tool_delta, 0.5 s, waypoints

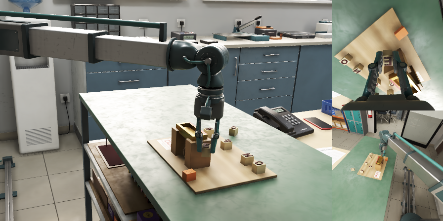R 116 376 854, 0 100 0, -99 0 16, 21. Base. Camera 469, 1 31 95, 100 -3 0

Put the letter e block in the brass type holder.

R455521420500500411488
